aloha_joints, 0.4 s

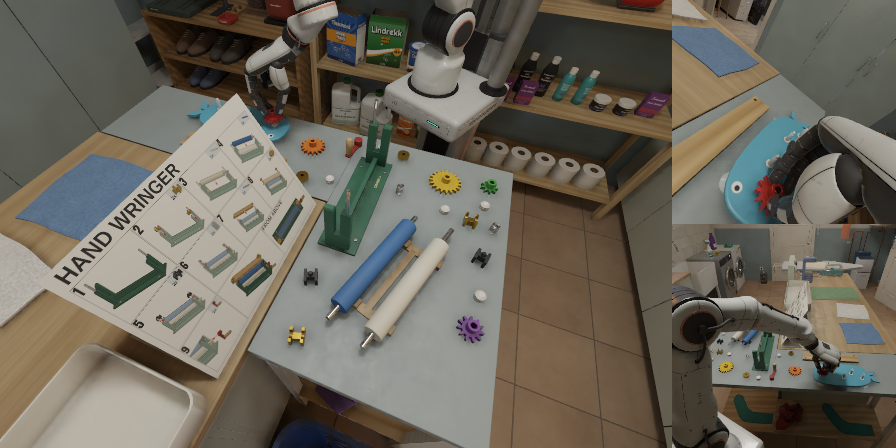R joints 12 7 120 -60 40 74, 580 -193 74, 2 0 -100, 53 -85 1, 10, tips 21 48 177, 35 81 178, 9 79 178, -14 61 79, -31 59 72. Torso joints 465. Base. Camera 984 503 593, -40 -43 -81, -73 68 0
[0.211, 0.130, 2.092, -1.044, 0.697, 1.286, 0.08, 0.021, 0.048, 0.177, 0.035, 0.081, 0.178, 0.009, 0.079, 0.178, -0.014, 0.061, 0.079, -0.031, 0.059, 0.072, 0.465, 0.000, 0.000, 0.000]

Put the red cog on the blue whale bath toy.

[0.211, 0.146, 2.100, -1.068, 0.678, 1.327, 0.00, 0.025, 0.064, 0.172, 0.031, 0.068, 0.173, 0.009, 0.075, 0.176, -0.014, 0.061, 0.079, -0.030, 0.059, 0.073, 0.465, 0.000, 0.000, 0.000]
